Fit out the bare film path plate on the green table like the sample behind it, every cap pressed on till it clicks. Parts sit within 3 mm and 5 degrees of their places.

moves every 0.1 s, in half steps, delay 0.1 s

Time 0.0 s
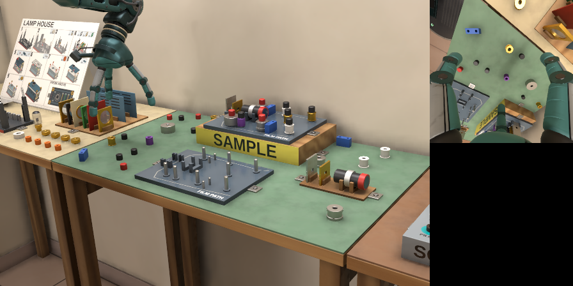C520 R439591577500600500556500583148t500416653i573542653m427542653e414508541

hold
R503498505504498498500t500506500i495497500m505497500
R510496515509494495500t500512500i490494500m510494500
R510496518508486493500i490494500m510494500
R505498513504476495500t500509500i491495500m509495500
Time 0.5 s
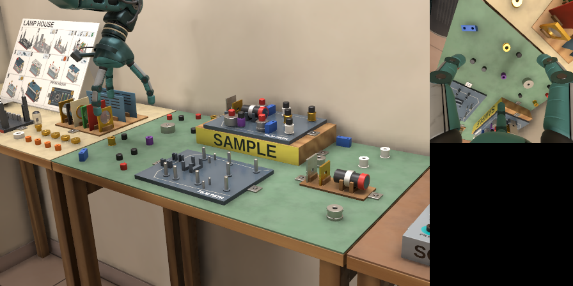C520 R440590579502600504554496584135t500424653i566538653m434538653e414510541

R499500507501468497500t500506500i491495500m509495500
R496502502499464498500t500505500i491495500m509495500
R494504501497462499500t500505500i491495500m509495500
R491504500497460499500t500507500i491495500m509495500
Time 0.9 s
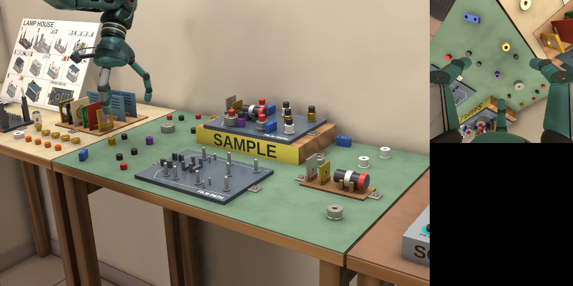C520 R440591581503600505533495594113t500433653i555532653m445532653e412510541

R491504500497460499500t500508500i490495500m510495500
R487506493494460501500t500508500i490494500m510494500
R487506493492462502500t500508500i490494500m510494500
R487508493495462503500t500508500i490494500m510494500
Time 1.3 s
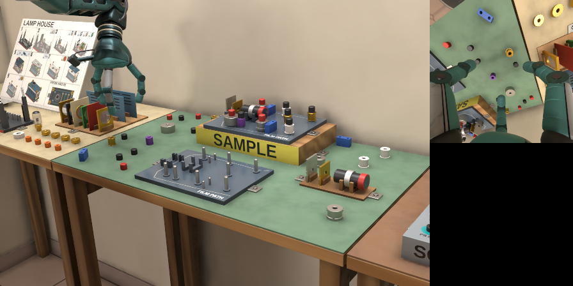C520 R437592580501600502504498600091t500442653i544526653m456526653e408513542

R490510499496462502500t500508500i490494500m510494500
R494512501497460499500t500508500i489494500m511494500
R493514504499460498500t500511500i489494500m511494500
R493514504500462500500t500512500i490494500m510494500
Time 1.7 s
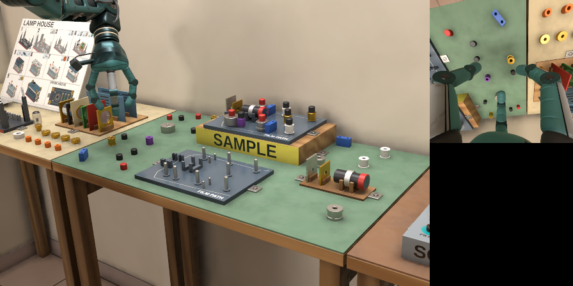C520 R436594580500600499476500597066t500451653i532519653m468519653e404515541

R494514506500462500500t500512500i495497500m505497500
R494514506502460499500t500513500i497498500m503498500
R494516506502460499500t500504499i495497498m505497498
R493516504500460500500t500511496i485491493m515491493
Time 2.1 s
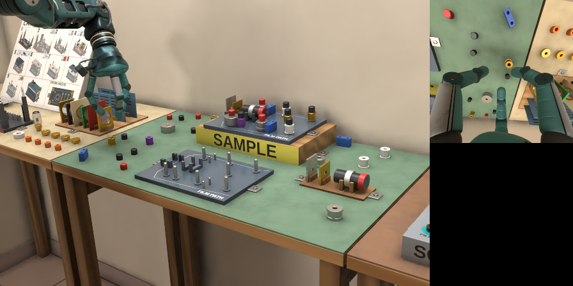C520 R434597581500600500449500586045t500467653i525515653m475515653e400520539

R494514506500462500500t500504500i500500499m500500499
R494516506500462500500t500507498i495497498m505497498
R494516506500460500500t500511497i491495496m509495496
R493516504500460500500t500499501i505503502m495503502
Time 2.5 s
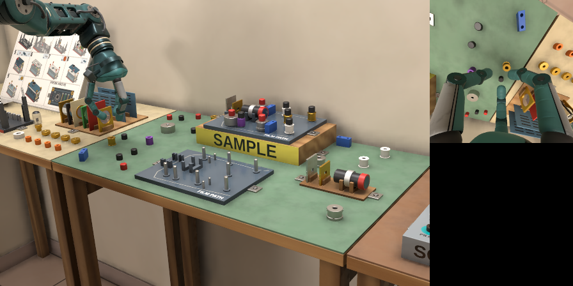C520 R433600582500600500427500568030t500473651i519511650m481511650e397523536

R493516504502462499500
R496516505502462499500
R496518505500460500500m495503502
R496518505500460500500
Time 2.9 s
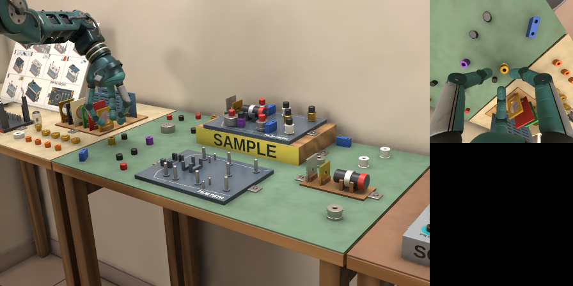C520 R432603583500600500411500545038t500472652i523513652m477513652e394528532

R496518505502462499500
R495518503502462499500
R495516503500464500500
R496514502500468500500
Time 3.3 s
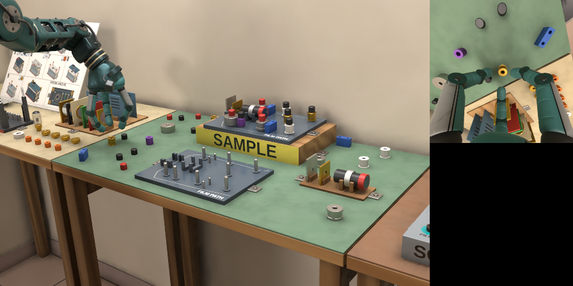C520 R431607584500600500402500518040t500472653i524514652m476514652e392531528

R496512502500472500500
R498512501502478499500
R501510502502486499500
R500510500500492500500
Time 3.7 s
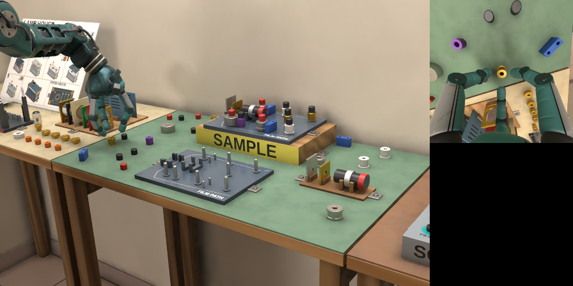C520 R430610584500600500400500499040t500472653i524514652m476514652e390533525

hold
R500502500
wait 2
R498510501t500504500i498499500m503498500
R496518502t500505500i497498500m504497500
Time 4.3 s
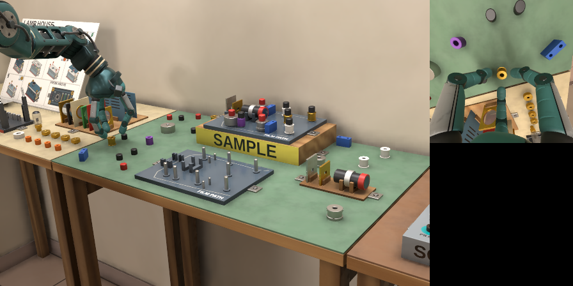C520 R430611584500600500400500497040t500472653i524514652m476514652e390533525

R496524502t500505500
R499526503t500505500i497498500m505497500
R500524500t500505500i497498500m504497500
R500516500t500505500i497498500m504497500
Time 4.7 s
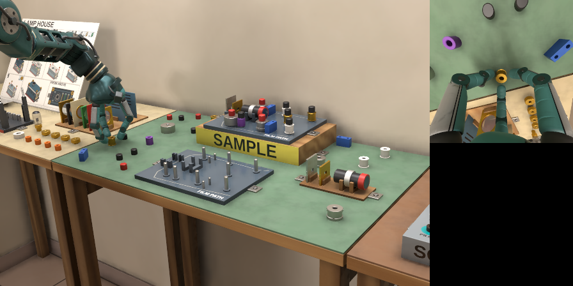C520 R430616584500600500400500497031t500477653i521512652m480512653e391531527

Rt500505500i496498500m505497500
R500502500t500505500m505497500
Rt500505500i496498500m505497500
Rt500501500i500500501m501499500
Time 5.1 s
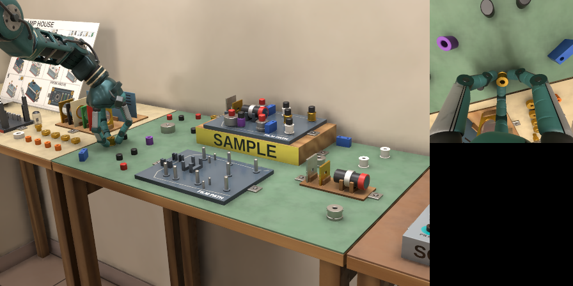C520 R430618584500600500400500497020t500483653i518510652m485509653e392530529

R501500497t500503498i495497498m505497497
R504490495t500507496i491495495m509495495
R510476490t500508496i490494495m510494495
R528460476t500506497i493496496m507496496
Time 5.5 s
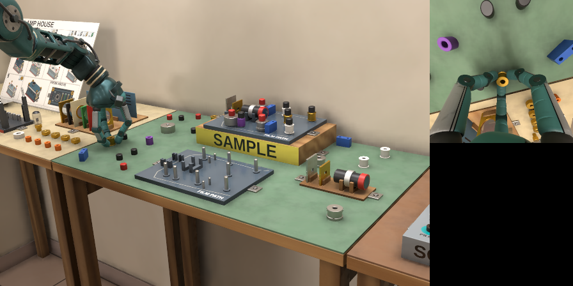C520 R430617584500600500400500497019t500484653i517510653m486508653e392531528

R544448460
R559442445
R567442439i492496496m508496496
R570444437t500507497i491495496m509495496
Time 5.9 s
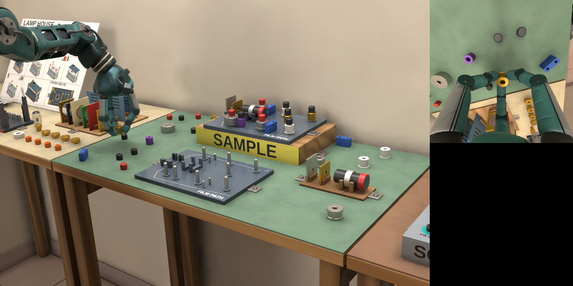C520 R438607577500600500400500497018t500484652i517510652m486508652e392536518

R571446439i490494496m510495495
R572448436t500508496i490494495
R574446435
R571448434m510494495
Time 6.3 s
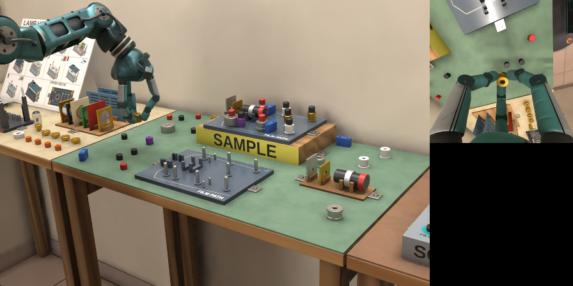C520 R453595564500600500400500497017t500484652i517510652m487508652e396538510

R573448433
R574450435
R574452435
R574452435
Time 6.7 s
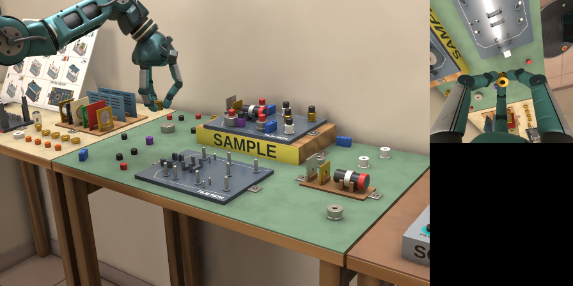C520 R469585550500600500400500497017t500485652i517510652m487508652e402538506

R574452435
R574452435
R573456433
R575456432
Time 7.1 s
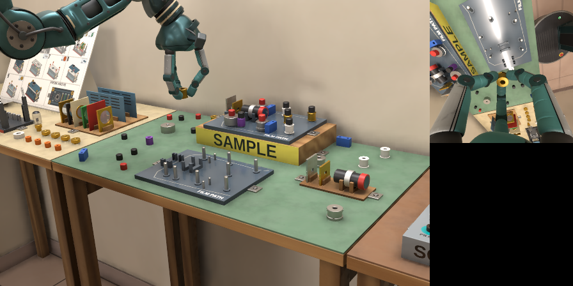C520 R484575536500600500400500497017t500485652i517510652m487508652e412535504

R573460433
R568468441
R555480450
R535496468
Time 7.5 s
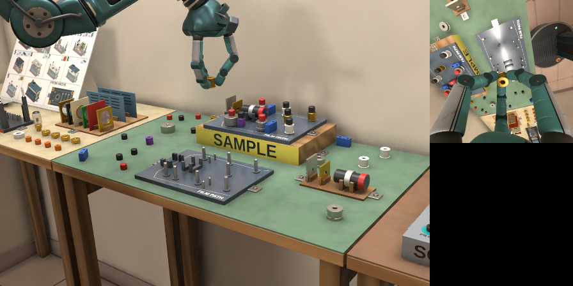C520 R500567522500600500400500497017t500485652i517510652m487508652e423529500

R516508484
R505508497
hold
hold
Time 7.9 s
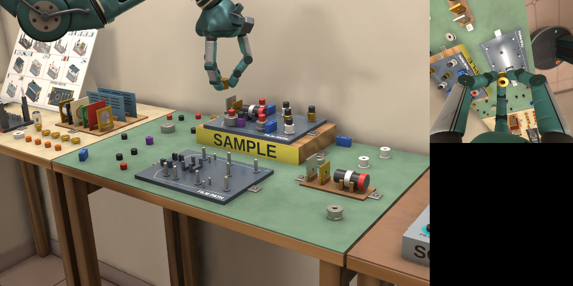C520 R505567518500600500400500497017t500485652i517510652m487508652e426527498

hold
R500502500
R500508500e498508501
R498518501e500520500
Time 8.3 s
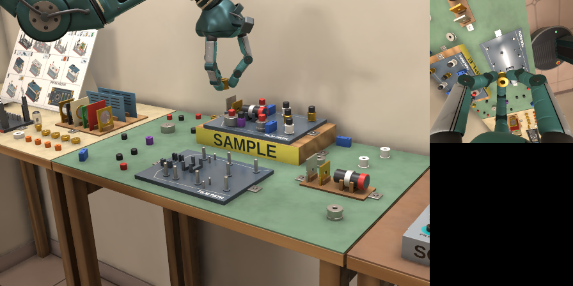C520 R505567518500600500400500497017t500485652i517510652m487508652e426527498

R498532501e500534500
R500544500e499542498
R500554500e497546499
R500552500e497546499
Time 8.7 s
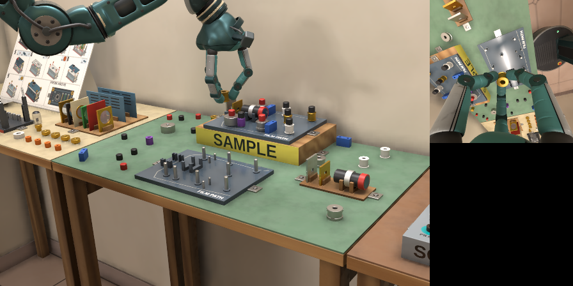C520 R505575518500600500400500497017t500485652i517510652m487508652e426533498

R500546500e500544500
R500542500e500544500
R500544500e500544500
R500544500e499544498
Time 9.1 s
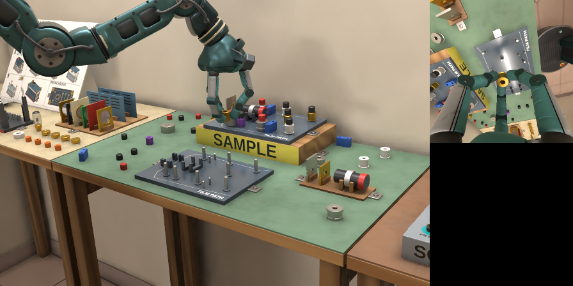C520 R505585518500600500400500497017t500485652i517510652m487508652e426542498

R500542500e500544500
R500542500e500544500
R500542500e500544500
R498542501e500544500
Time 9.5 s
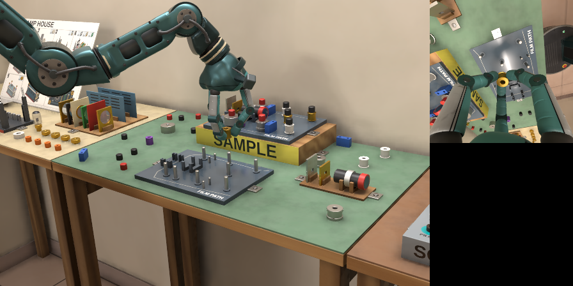C520 R505595518500600500400500497017t500485652i517510652m487508652e426552498

R498542501t500507497i490493495m511495495e500544500
R500538500e500544500
R500528500e503540501
R500512500
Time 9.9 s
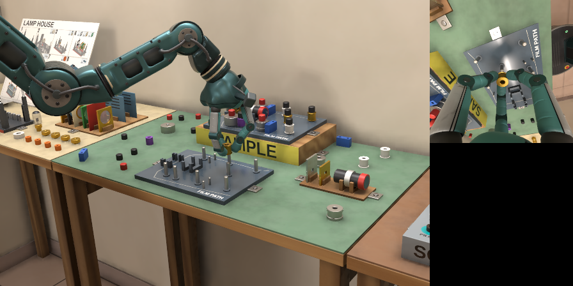C520 R505603518500600500400500497017t500484652i517510652m487508652e426561498

hold
hold
hold
hold
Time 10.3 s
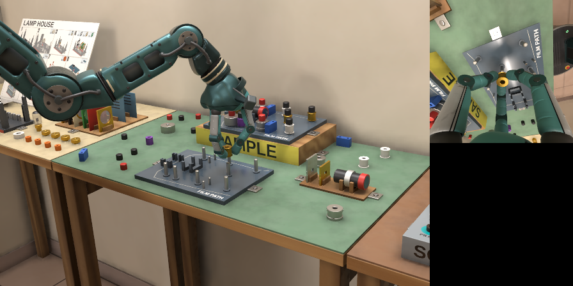C520 R505604518500600500400500497017t500484652i517510652m487508652e426564499

hold
R500504500
R500508500
R500512500
R500512500i490493495m510495495
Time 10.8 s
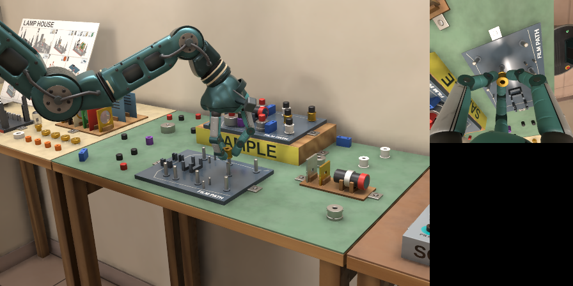C520 R505605518500600500400500497017t500484652i517510652m487508652e426564498

R498512501i490493495m510495495
R498512501i490493495m510495495
R500512500i490493494m511495494
R500512500i490493494m511495494
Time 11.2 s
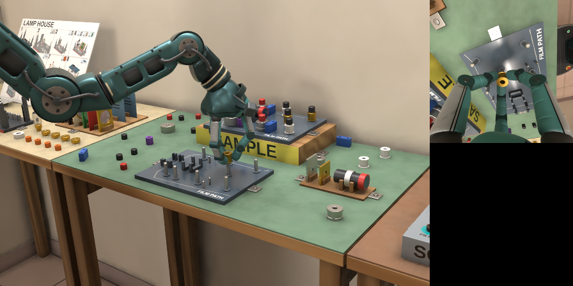C520 R505607518500600500400500497017t500484652i517510652m487508652e425564498

R500512500i490493494m511495494
R500512500i490493495m510495495
R500512500i490493495m510495495
R500512500i490493495m510495495
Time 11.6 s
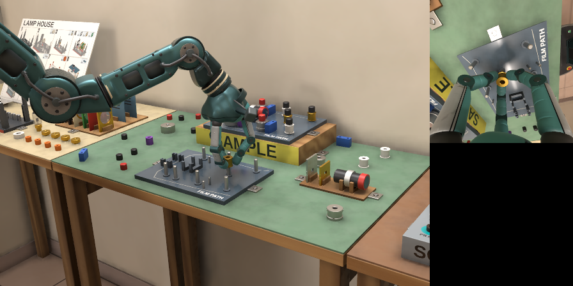C520 R505610518500600500400500497017t500484652i517510651m487508652e425564498

R498510501i490493495m510495495
R500510500i490493495m510495495
R500512500i490493495m510495495
R500512500i490492495m510495495
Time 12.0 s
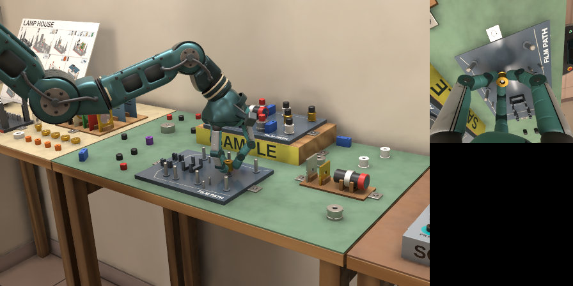C520 R505612518500600500400500497017t500484652i517510652m487508652e425565498

R500512500i490492495m510495495
R500512500i490492495m510495495
R500508500i490492495m510495495
R498504501i490492495m510495495
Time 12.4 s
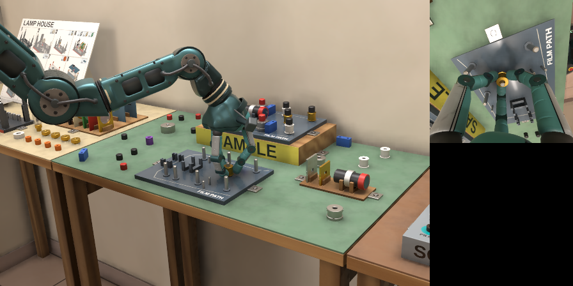C520 R505615518500600500400500497017t500484652i517510652m487508652e424565498

Ri490492495m510495495
Ri490492495m510496495
Ri490492495m510496495
Rt500504498i494496497m506497497
R500502500t500501500i499500500m501500500
R500500500t500499500i501500500m499500500
Rt500498500i501501500m499501500
R498494501t500498500i502501500m498501500
R496480505500502500500t500497500i502501500m498501500
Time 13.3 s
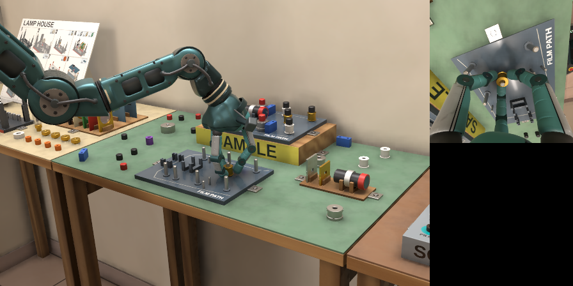C520 R505615518500600500400500497021t500482652i518511652m485509652e424565498

R485468519t500491500i507504500m492505500
R468464542500504500500t500491500
R450468563500506500500t500494500i504503500
R438474579500508500500i501500500
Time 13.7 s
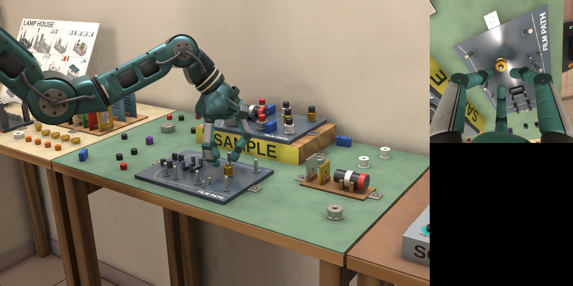C520 R500608524500600500400500499036t500474653i524514652m479512652e423566500

R433482586500506500500m498501500
R433488586501506502500
R433494586501506502500
R431496587501506502500
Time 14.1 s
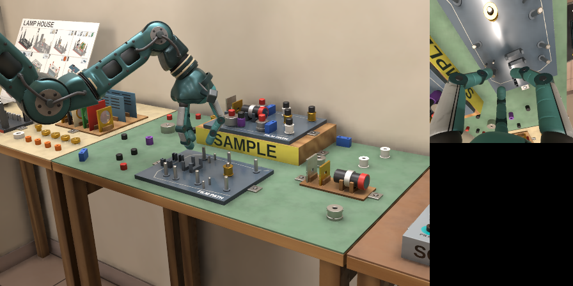C520 R486605542501600500400500504038t500473653i524514652m476514652e416568507

R431498587500506500500
R431500587500506500500
R434504588500506500500
R433508586499506503500
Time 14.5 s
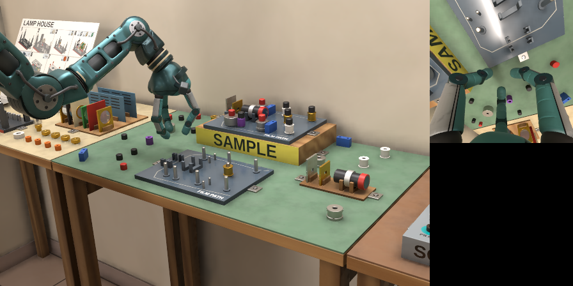C520 R472605560501600500400501508038t500473653i524514652m476514652e410568516

R438510579499506503500
R446512572501506502500
R454516559500506500500
R465518544
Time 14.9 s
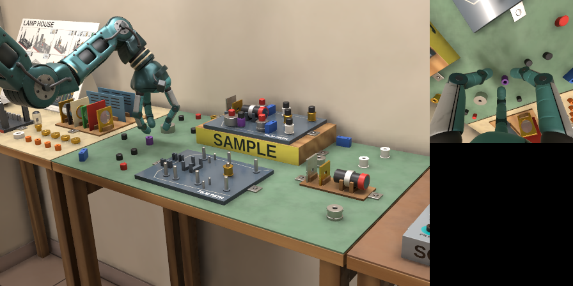C520 R459607576500600500401500513038t500473653i524514652m476514652e405565525

R475518529500502500500
R488518516503502501500
R498512505
R502506499
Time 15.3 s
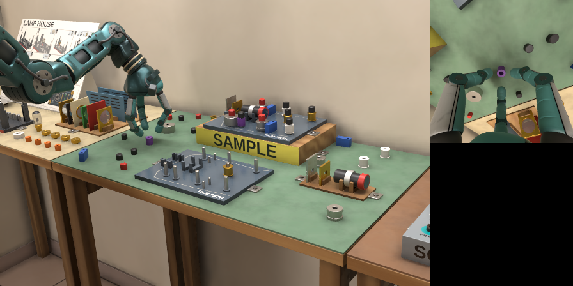C520 R455611581500600500401500515038t500473653i524514652m476514652e403563528

R502502499500500500500
hold
hold
R499506498t500505500i497498500m504498500
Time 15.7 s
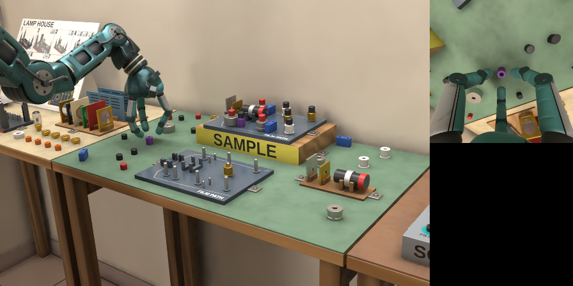C520 R455611581500600500401500515038t500473653i524514652m476514652e403564528

R501516497
R501524497t500505500m504498500
R501526497t500505500i497498500m504498500
R500522500t500505500i497498500m504498500
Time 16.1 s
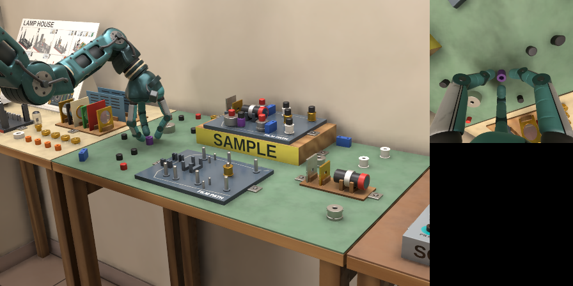C520 R455615581500600500401500515030t500478653i521512652m480512652e403564528

R500514500t500505500i497498500m504498500
R500506500t500505500i497498500m504498500
Rt500505500i497498500m504498500
Rt500505500i497498500m504497500
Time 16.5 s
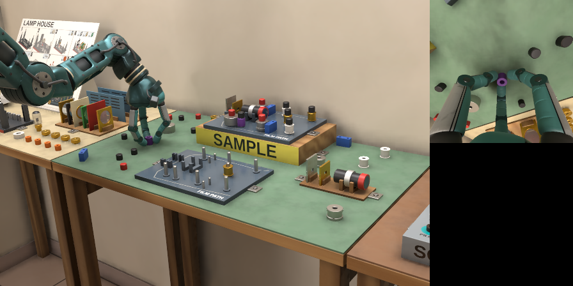C520 R455617581500600500401500515020t500484653i518510652m484509653e403564527

Rt500505500i496498501m504497500
R500498500t500501499i499500500m502499499
R502488495500502500500t500504497i495497497m506497496
R506478485500504500500t500507495i491495494m510494494
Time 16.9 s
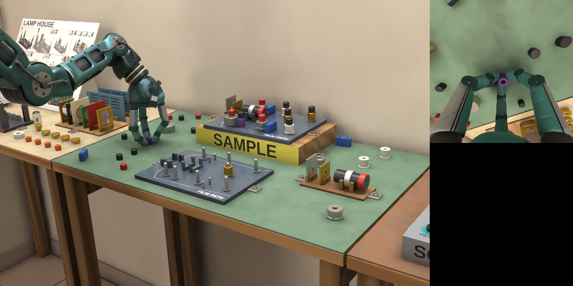C520 R455617581500600500401500515016t500487653i516510653m486508653e403564527

R513470461500508500500t500509496i489494494m511494494
R519466435500512500500
R527466415500514500500
R532470403500514500500
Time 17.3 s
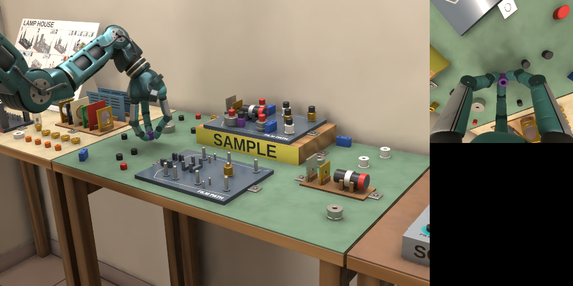C520 R458611571500600501402500522014t500488652i516509652m487508652e403567523

R533474398498514501500
R533478398498514501500
R533480398500514500500
R533482398500514500500
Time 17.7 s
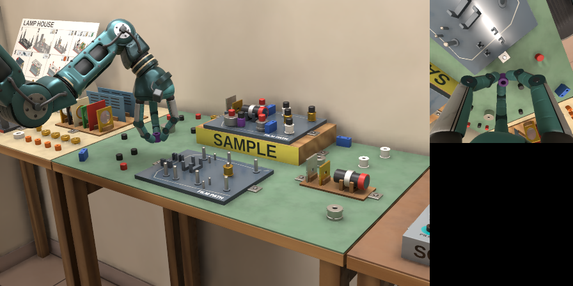C520 R465605550500600501405500531014t500488652i516509652m487508652e405571513

R532486399498514501500
R532490403498514501500
R528496412499512498500
R524500423499512498500
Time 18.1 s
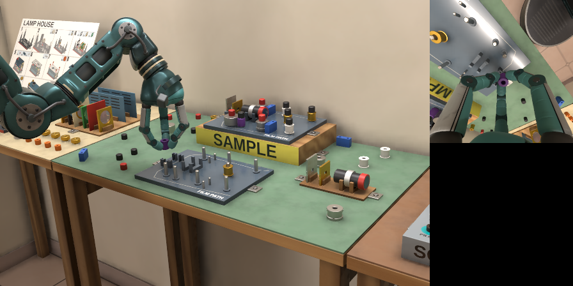C520 R472603529500600501409499541014t500488652i516509652m487508652e406573504

R520506441498510501500
R516512457498510501500
R507516476
R501516490
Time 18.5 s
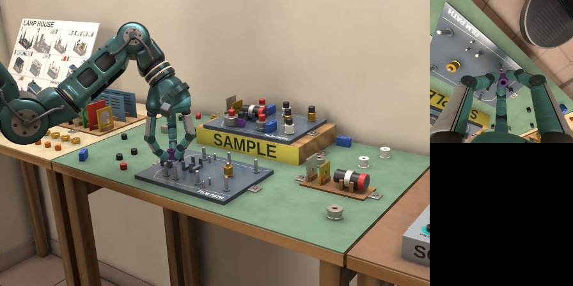C520 R476604518500600501412499547014t500488652i516509652m487508652e407574499

hold
hold
hold
hold
R500502500
